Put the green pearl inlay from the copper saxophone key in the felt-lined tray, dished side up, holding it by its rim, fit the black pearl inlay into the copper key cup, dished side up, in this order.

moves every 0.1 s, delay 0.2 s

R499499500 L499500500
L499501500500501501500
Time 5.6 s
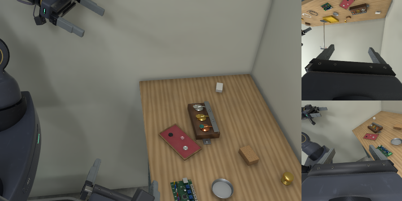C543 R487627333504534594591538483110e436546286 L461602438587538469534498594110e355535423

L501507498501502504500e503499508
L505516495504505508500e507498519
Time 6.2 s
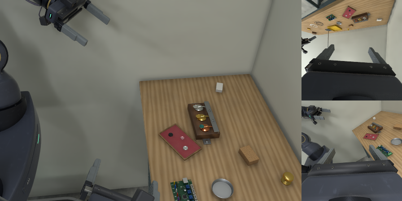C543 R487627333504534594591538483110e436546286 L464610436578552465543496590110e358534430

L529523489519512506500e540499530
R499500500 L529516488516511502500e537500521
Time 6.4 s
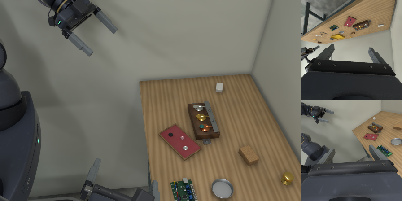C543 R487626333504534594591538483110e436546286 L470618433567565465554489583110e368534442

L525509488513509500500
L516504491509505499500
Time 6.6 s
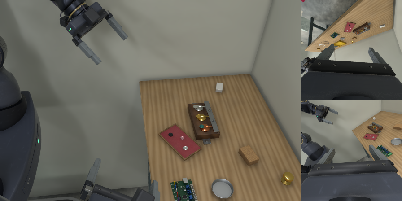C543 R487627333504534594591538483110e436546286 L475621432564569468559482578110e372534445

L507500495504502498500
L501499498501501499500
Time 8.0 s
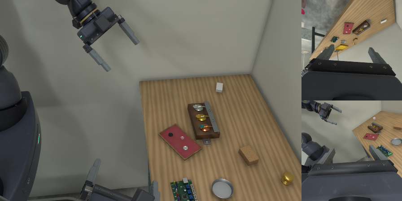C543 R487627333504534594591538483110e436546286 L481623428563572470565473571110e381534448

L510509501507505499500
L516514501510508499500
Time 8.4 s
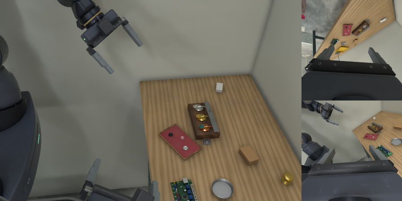C543 R487627333504534594591538483110e436546286 L485627428561574473569466564110e388534450

L527525497520516496500
L530529496523518496500
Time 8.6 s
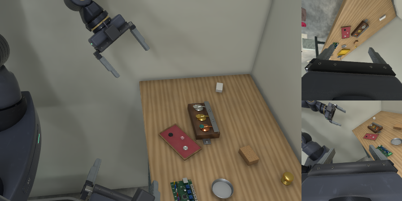C543 R487627334504534594591538483110e436546286 L489630429561575475572461557110e392534450

L532529493525519495500
L533529489527521495500
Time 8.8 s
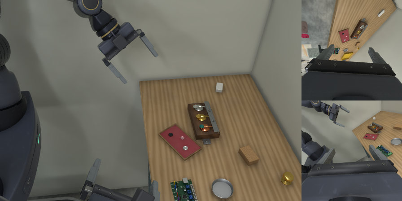C543 R487627333504534594591538483110e436546286 L495635428560577479577451541110e401535449

L532528486527523494500
L530525484526524494500
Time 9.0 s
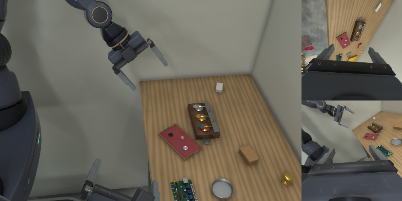C543 R487627333504534594591538483110e436546286 L502642426560578485580443520110e412537446

L528523482526524493500
L525519481524522493500
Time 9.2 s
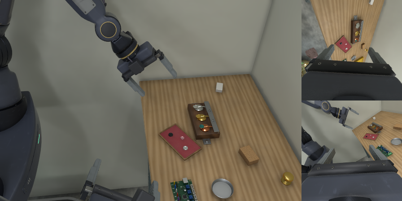C543 R487627333504534594591538483110e436546286 L509648423561578490578438495110e423539439

L521516480521520493500
L518512482518517494500e521514471
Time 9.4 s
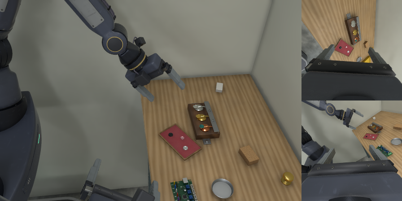C543 R487627333504534594591538483110e436546286 L514652419563577493572438471110e431542432

L512509485513513495500e514511478
L508506489509510497500
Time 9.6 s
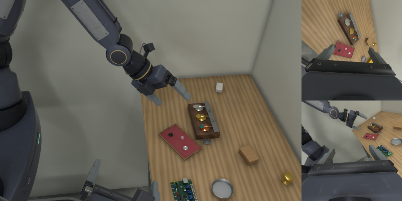C543 R487627333504534594591538483110e436546286 L520656414567574495562441449110e439546421

L503503494505506498500
hold
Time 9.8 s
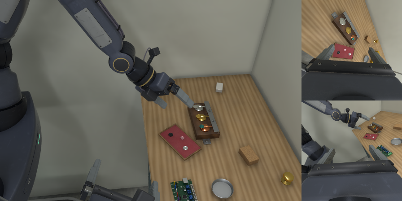C543 R487627333504534594591538483110e436546286 L522658411568573495556443440110e441548417

L499499501
hold
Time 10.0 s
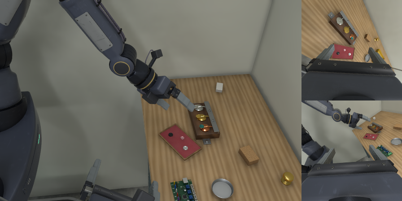C543 R487627333504534594591538483110e436546286 L522658411569572495555444438110e441548417

hold
hold
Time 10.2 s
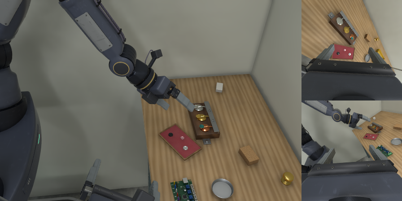C543 R487627333504534594591538483110e436546286 L522658411569572495555444438110e441548417

L504502500500500503460
L509505500501500507460
L514508500501500513460
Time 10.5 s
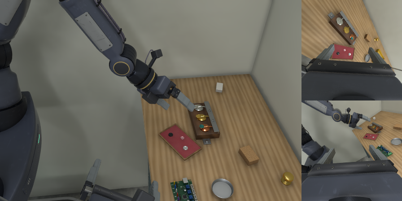C543 R487627333504534594591538483110e436546286 L522658411568573495555444438110e441549417

L516510500501500517500
L517511500501500521460
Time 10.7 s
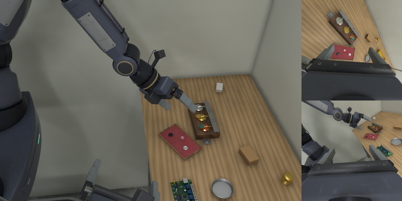C543 R487627333504534594591538483110e436546286 L524659411565575496557447438110e442549416

L518512499501500524460
L518512500501500526460
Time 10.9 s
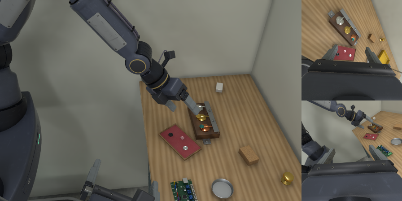C543 R487627333504534594591538483110e436546286 L528661411556583496563455437082e445552416

L517513500501500526464
L516514500501500523500
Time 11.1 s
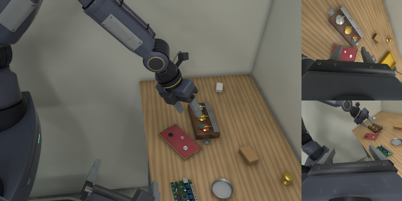C543 R487627333504534594591538483110e436546286 L533664410537593497571470437046e453560415

L515514499501500520500
L512513500501500515500
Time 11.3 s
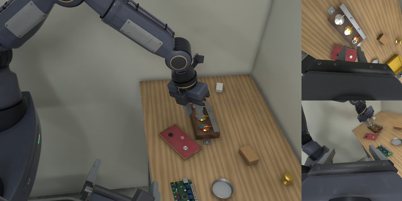C543 R487627333504534594591538483110e436546286 L537667410520598498576484437018e460571415

L508511500501500509500
L504508500500500504500
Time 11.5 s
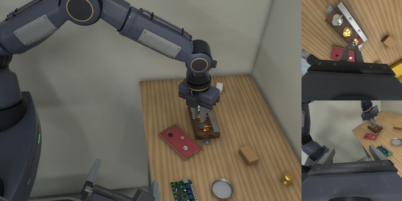C543 R487627333504534594591538483110e435546286 L540670410506600499577495437017e465582414

L501505500
L500503500500500500500
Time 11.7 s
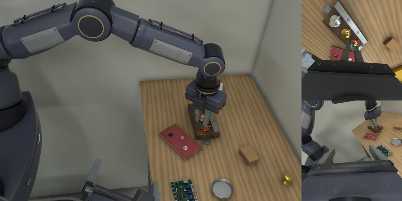C543 R487627333504534594591538483110e435546286 L541673410501600500577500437017e467587414

L499502500
L499501501
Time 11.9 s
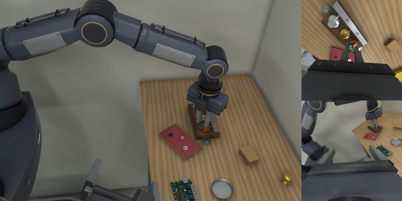C543 R487627333504534594591538483110e435546286 L541674410500600500577500437017e468588414

hold
hold
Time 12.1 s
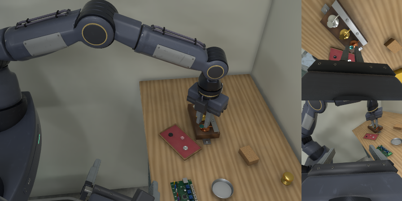C543 R487627333504534594591538483110e435546286 L542674410500600500577500437017e468589414

hold
hold
L498502500
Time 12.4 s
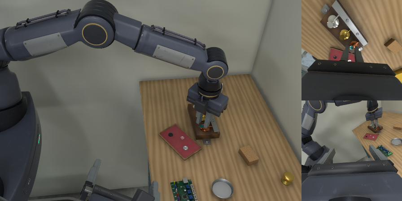C543 R487627333504534594591538483110e435546286 L542674410500600500577500437017e468589414

L497504499
L497504499
L498503500
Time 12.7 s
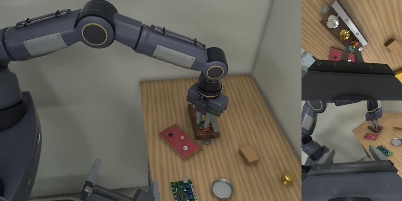C543 R487627333504534594591538483110e435546286 L541675410500600500577500437017e468589414

L498503500
hold
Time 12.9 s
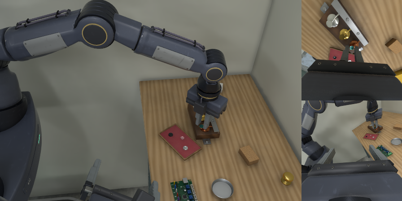C543 R487627333504534594591538483110e435546286 L541676409500600500577500437017e468589413

L499501501
L499500501
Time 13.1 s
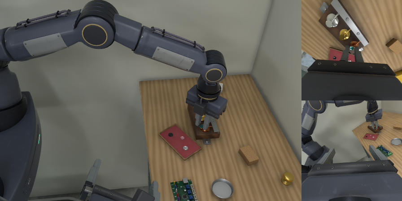C543 R487627333504534594591538483110e436546286 L541677409500600500577500437017e468589413

hold
hold
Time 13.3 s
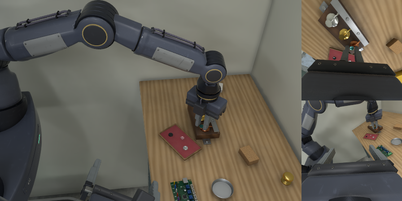C543 R487627333504534594591538483110e436546286 L541677409500600500577500437017e468589413

hold
L499500501
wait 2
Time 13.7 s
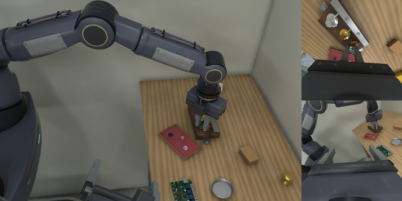C543 R487627333504534594591538483110e435546286 L541677409500600500577500437017e468589413

hold
hold
hold
hold
L499500501
hold
hold
L499500501500500500492
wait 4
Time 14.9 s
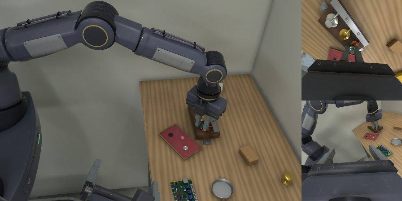C543 R487627333504534594591538483110e436546286 L541677409500600500577500437017e468590414

hold
hold
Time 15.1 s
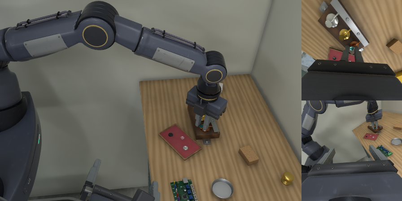C543 R487627333504534594591538483110e436546286 L541677410500600500577500437014e468590414

L499500501500500500495
hold
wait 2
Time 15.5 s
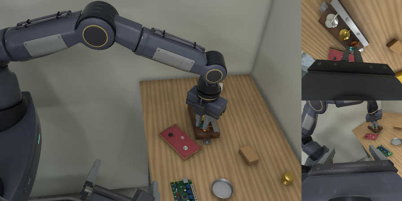C543 R487627333504534594591538483110e436546286 L541677410500600500577500437014e468590414

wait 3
L499499501
L499497501
L499494501
L499491500
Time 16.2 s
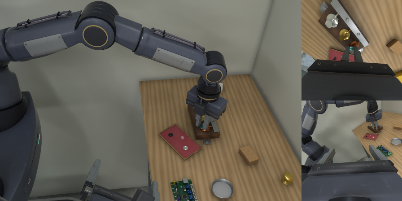C543 R487627333504534594591538483110e436546286 L541677410500600500577500437014e468590414

L495489498
L489489495500502500500
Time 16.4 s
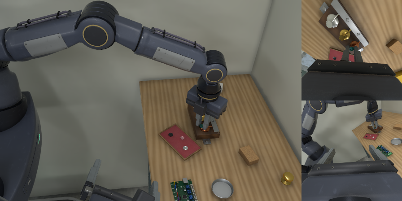C543 R487627333504534594591538483110e435546286 L541676410500600500577500437014e468589414

L478491490500506500500
L469496486500511500500
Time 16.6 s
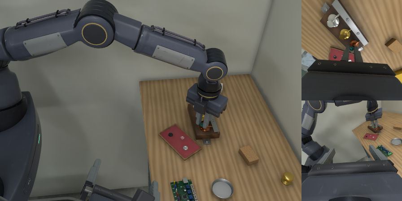C543 R487627333504534594591538483110e435546286 L541674409500600500577500437014e467587414

L461505482500515500500
L459514481500517500500
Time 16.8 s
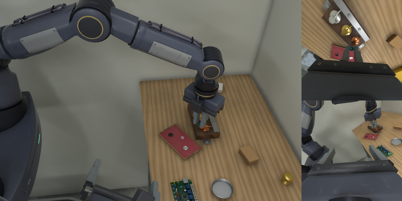C543 R487627333504534594591538483110e435546286 L535672407500600500574500433014e463578412

L469518486500513500500
L483516493500507500500
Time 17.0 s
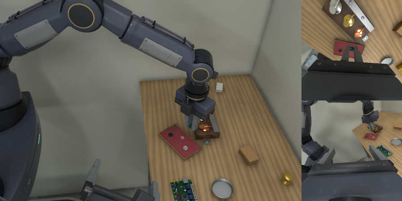C543 R487627333504534594591538483110e436546286 L530673404500600500568500427014e462575411

L493512498
L497508499
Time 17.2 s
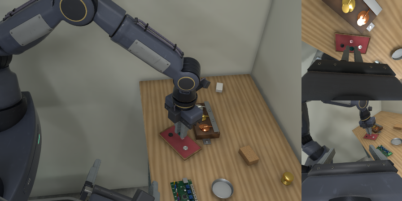C543 R487627333504534594591538483110e436546286 L522678400500600501559500419014e460572410

L499504500
hold
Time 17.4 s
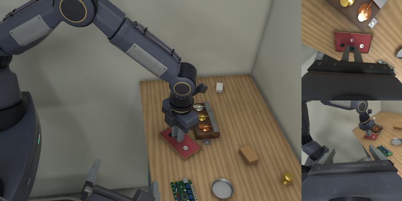C543 R487627333504534594591538483110e436546286 L521680400500600500558500419014e460572410

L499500501
hold
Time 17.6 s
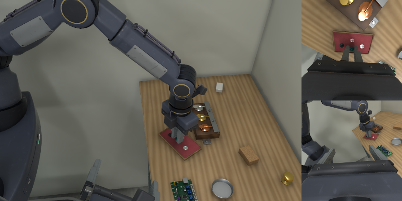C543 R487627333504534594591538483110e436546286 L521681400500600500558500419014e461573409

hold
L499502501
L499505500
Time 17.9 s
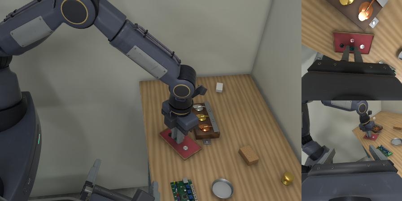C543 R487627333504534594591538483110e436546286 L521681400500600500558500419014e461573409

L499506500
L499505500
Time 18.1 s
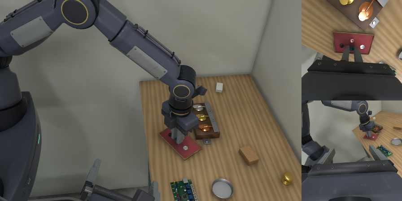C543 R487627333504534594591538483110e436546286 L521682400500600500558500419014e461573409

L499503501
hold
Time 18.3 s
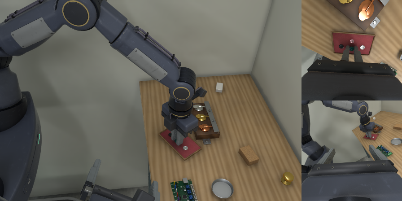C543 R487627333504534594591538483110e436546286 L521683400500600500558500419014e461574409

L499500501
hold
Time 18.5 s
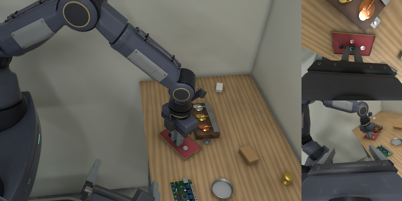C543 R487627333504534594591538483110e436546286 L521684400500600500558500419014e461575409

hold
L499500501500500500510
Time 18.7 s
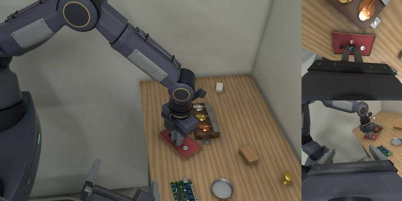C543 R487627333504534594591538483110e436546286 L521684400500600500558500419014e461575409

L499500501500500500507
hold
hold
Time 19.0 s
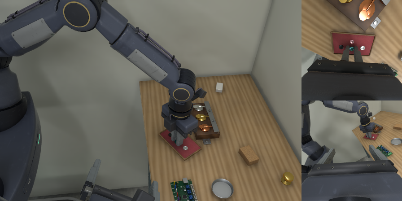C543 R487627333504534594591538483110e436546286 L521684400500600500558500419014e461575409

hold
hold
